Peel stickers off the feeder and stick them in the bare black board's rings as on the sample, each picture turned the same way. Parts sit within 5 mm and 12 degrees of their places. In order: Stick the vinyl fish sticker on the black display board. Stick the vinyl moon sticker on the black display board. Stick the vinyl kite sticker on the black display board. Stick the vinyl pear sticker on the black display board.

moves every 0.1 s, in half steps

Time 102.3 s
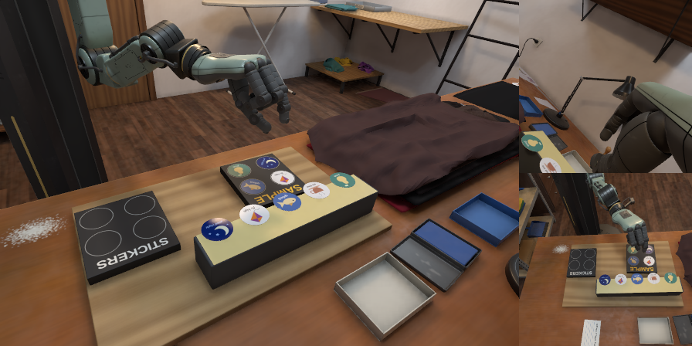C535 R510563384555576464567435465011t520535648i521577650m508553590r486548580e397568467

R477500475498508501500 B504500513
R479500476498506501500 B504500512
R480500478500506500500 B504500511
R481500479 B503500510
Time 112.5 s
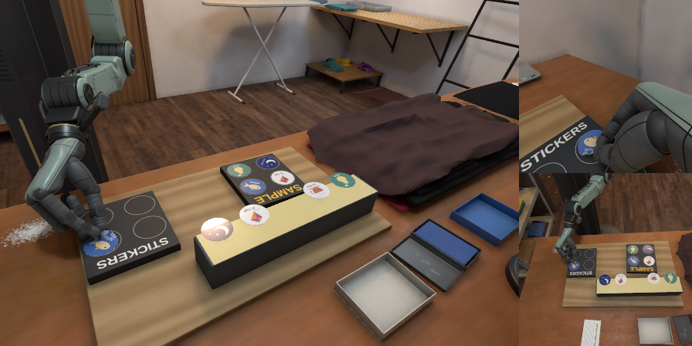C535 R434603350557577471454500411000t521548648i523562649m508553582r486550573e401567480

Rt500501500i500499500
Rt499500500i500501500
Rt499500500
Rt499500500i500502500
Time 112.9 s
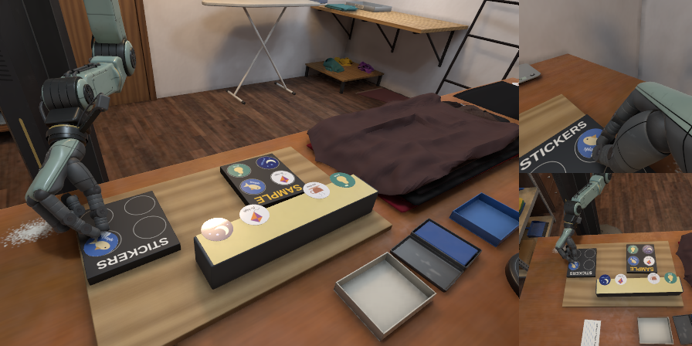C535 R434603350557577471454500411000t522547648i523563650m508553582r486550573e401567480

Rt499499500
Rt499497500i499503500
Rt498492500i498509500m500500502r500499502
Rt497486500i498514500m500500503r500499504
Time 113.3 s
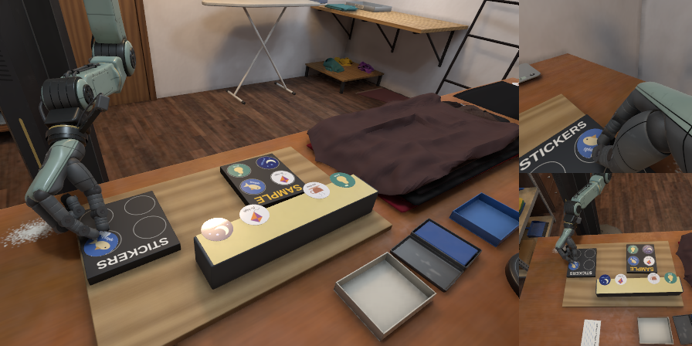C535 R434603350557577471454500411000t522545648i522566649m508553583r486549573e401567480

Rt497484500i498516500r500499505
Rt497483501i498514501m500500503r500500504
Rt496486501i498511501m500500503
hold
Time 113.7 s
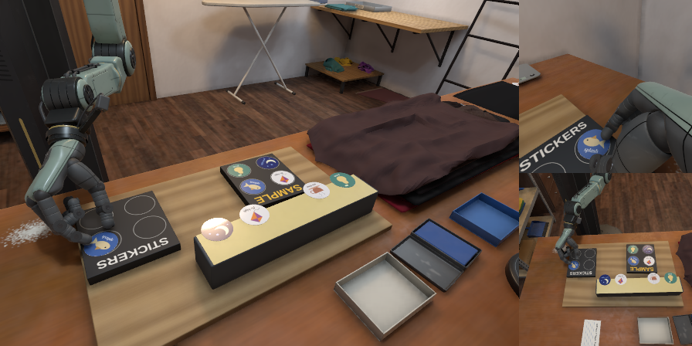C535 R434603350557577471454500411015t521532648i521580649m508553587r486549579e401567480

Ri499506501m500500502r500500501
Ri499504501m500500502
Rt497496501i499503501
Rt497497502i499501502
hold
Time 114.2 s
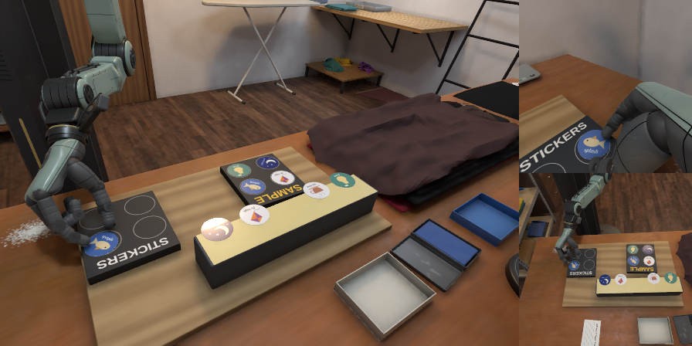C535 R434603350557577471454500411018t520530648i520582650m508552589r486549580e401567480

Rt496498501i499500501
Rt496499501i499500500
Ri499499500
R501512504t497500501
R502512506i500498500
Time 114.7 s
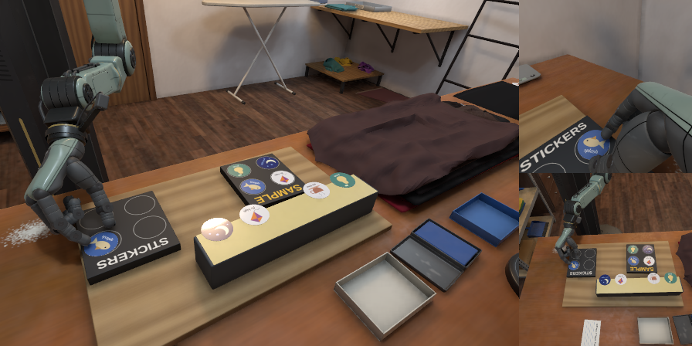C535 R434603350557577471454500411016t520532650i520581651m508552589r486549580e401567480

R503512510t496500499i500497499
R504512512i500496499
R504510512i500496499
R503510513i500496499
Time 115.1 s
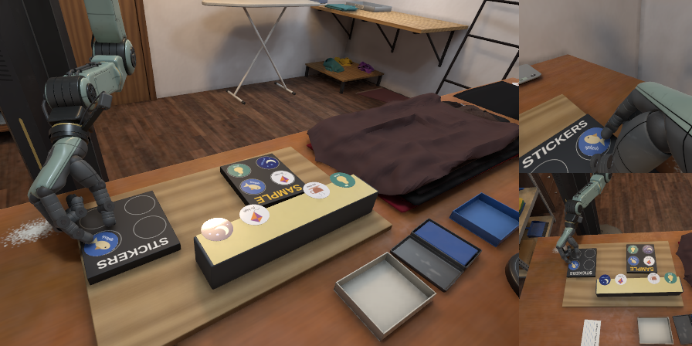C535 R434603351557577470454499411013t519535648i520582651m508553589r486549580e400567482

R503510513i500494499
hold
Ri500496499
Rt496494501
hold
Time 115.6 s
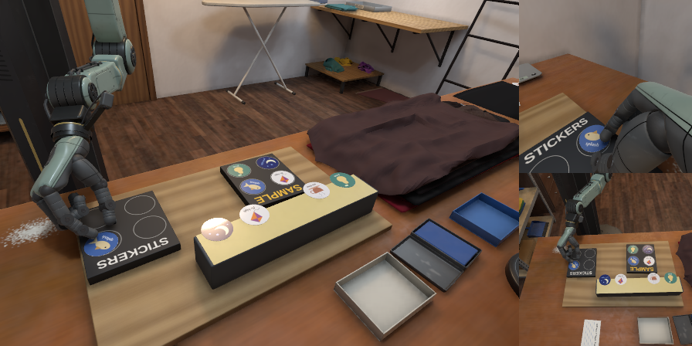C535 R435603353557577471454500411008t520537648i521575649m508553589r486549580e400566483

R501508504t495493501i499501500
R501506504t495492502i500502501
R501496504i500503501
R502484506t495491502
R509484508504500499500
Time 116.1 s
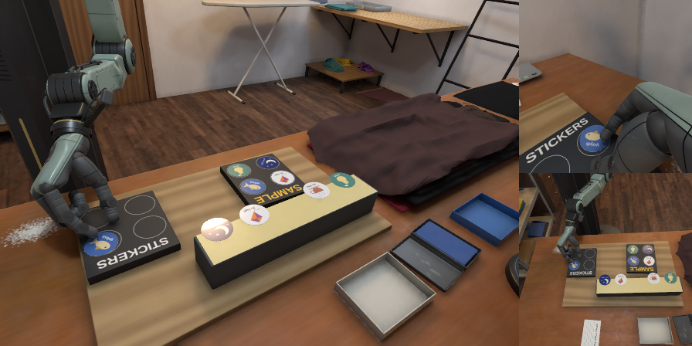C535 R435602353557577471454500411016t516530650i521577650m508553589r486549580e400566483

R514490512509500498500t502503499
R512504509512500499500t504505499
R504512502510500497500t503505499
R499512498
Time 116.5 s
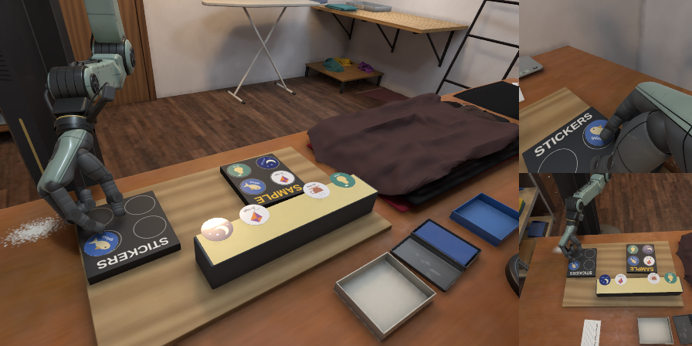C535 R437602355558578477454508412013t519533649i521578650m508553589r486549580e400567482

R499508498t501502500
R500498500
R503492500
R512494499i499500500
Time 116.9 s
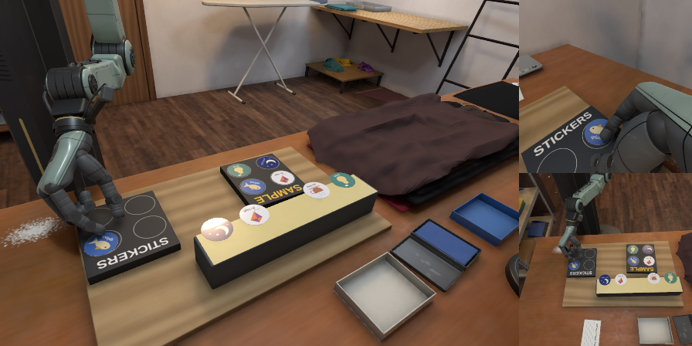C535 R437602355558578477454508412011t519535649i521578650m508553589r486549580e400567481

R518500496
R513506497
R504508499
hold
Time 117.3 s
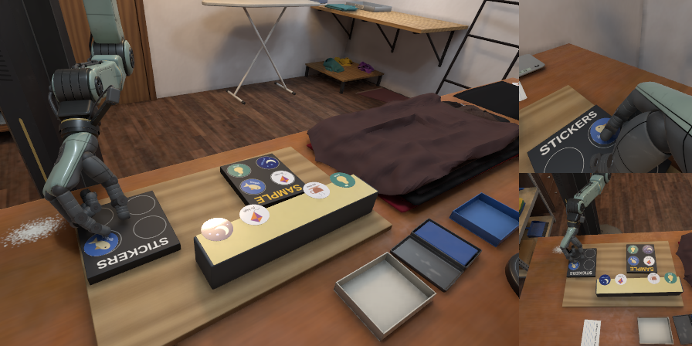C535 R440603355558578477454508412011t519535649i520577650m508553589r486549580e400567480

hold
R500476497
R503450495i500501500
R519440495492502506500
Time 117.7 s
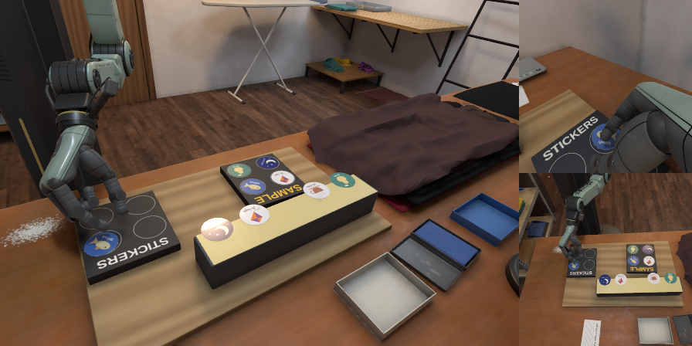C535 R440597354558578477454508412011t519535649i520578650m508553589r486549580e400567479

R538446500485502510500
R555466508480502513500
R561484510476504514500
R564492510473502511500
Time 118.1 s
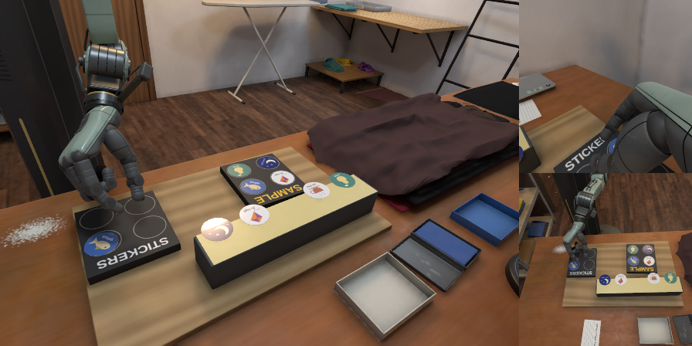C535 R450589355549579464452490413012t519535649i521578650m508553590r486549580e397567479

R566494512473502511500
R566494512473502511500
R566492509472502509500
R567492511471502508500
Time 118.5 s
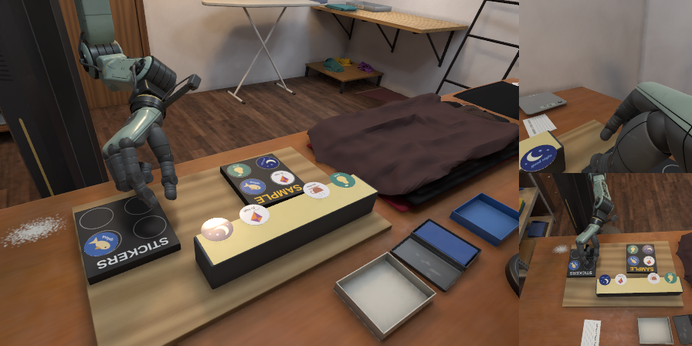C535 R465587356542573446452468418012t519535649i521578650m508553590r486549580e394567476

R568494512468502508500
R570494511467504506500
R571494510467504506500
R566500509470502504500
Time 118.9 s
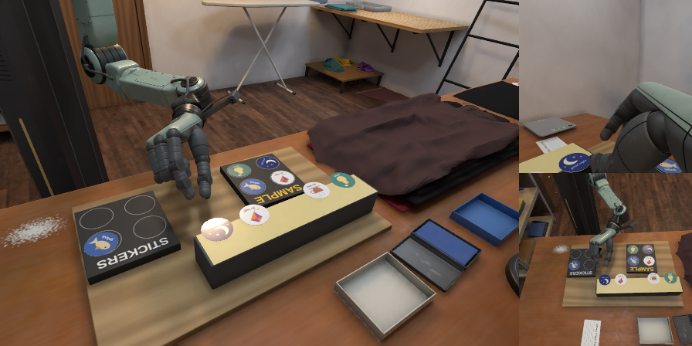C535 R480585358536560428452446431012t519535649i521578650m508553590r486549580e399568469

R550516502477500503500
R532526495484500502500
R515518496
R502504499499500498500
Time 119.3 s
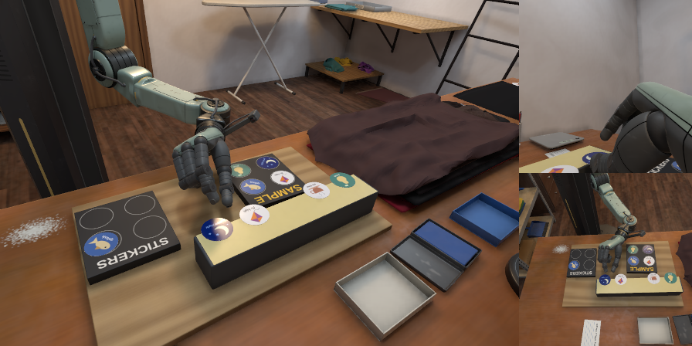C535 R488589358534550421453436439012t519535649i521578650m508553590r486549580e406568465

hold
hold
hold
R499514496
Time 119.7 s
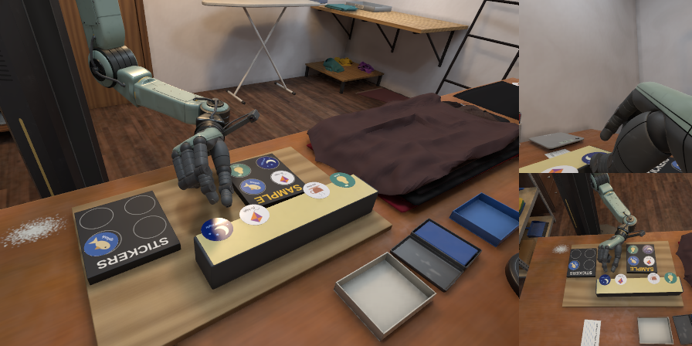C535 R488588358535550421452437439012t519535649i521578650m508553590r486549580e406568465

R500528490
R499530488
R497524487500498500500t500503500i500498500
R498516484t500506500i501495500
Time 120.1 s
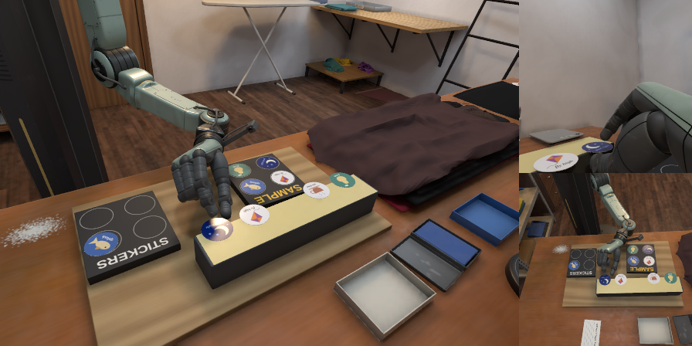C535 R487594355535550421453437439011t520535649i521578650m508553590r486549580e407568464

R498508484i501495500
Rt500506500i501494500
Rt500505500i500495500
R501498502t500505500i500495500
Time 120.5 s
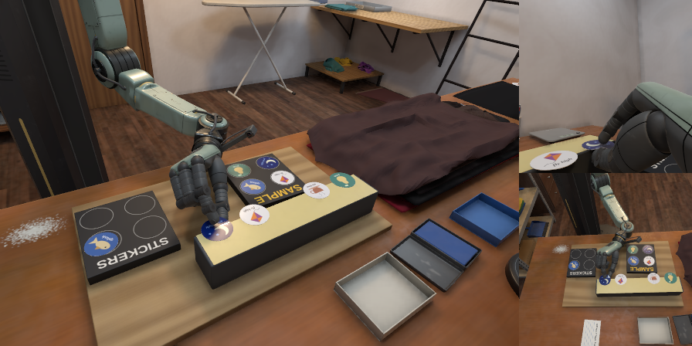C535 R487595353536550421453437439000t520543649i522571650m508553589r486549580e408567463

R501496502t500505500i500494500
Rt500505500i501494500
R498498501
Rt500506497i501494497m500500499r500500499
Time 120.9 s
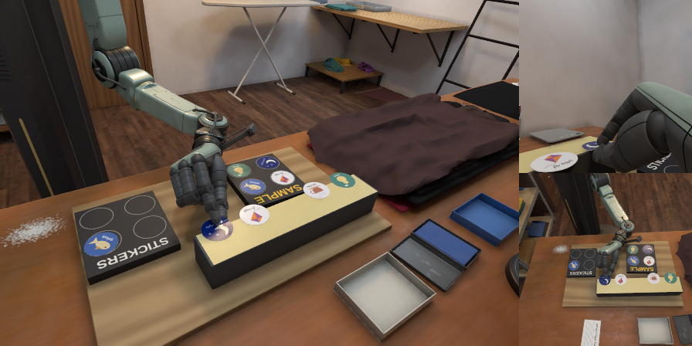C535 R487595354535550421453437439000t519546650i522566651m508553589r486549580e408568463

Rt501511496i502489496m500500496r500500496
Rt502514494i502488494
R500498503t502511496i502490496m500500496r500500496
Rt501507498i501494498m500500496r500500497
